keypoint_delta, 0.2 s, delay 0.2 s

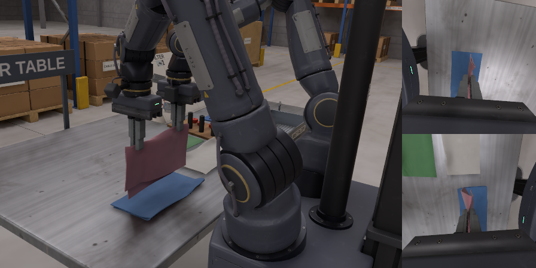R -48 321 979, 0 100 0, 86 0 -51, 4. L -135 322 833, 0 100 -1, -86 0 51, 5. Base. Camera 491, 2 33 94, 100 -5 0

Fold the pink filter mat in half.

R475517515503499498496500502 L476516515503500499495500503 B500500500
